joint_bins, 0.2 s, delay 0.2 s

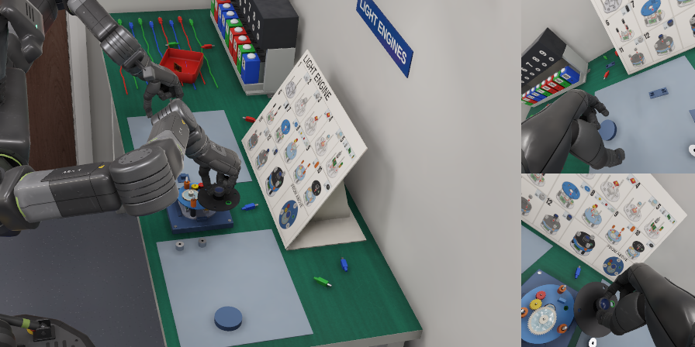R joints 130 32 -114 115 72 -69 89, 514 -93 116, 0 0 -100, 100 -3 0, 10, tips 15 28 124, 15 62 125, 7 45 63, -10 41 57, -21 41 52. L joints 131 60 -112 133 68 -85 93, 443 245 112, 0 0 -100, -94 -34 0, 40, tips 15 -9 124, 15 -84 125, 7 -44 75, -9 -40 66, -21 -39 59. Torso joints 179. Base. Camera 163 -1469 1246, 24 76 -60, 97 -25 8

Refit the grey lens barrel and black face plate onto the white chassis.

127 116 131 127 129 124 139 0 128 128 128 128 128 128 128 128 128 128 128 128 128 128 128 128 128 128 128 128 128 128 104 128 128 128 128 128 128 128 128 128 128 128 128 128 128 128 128 128 128 128
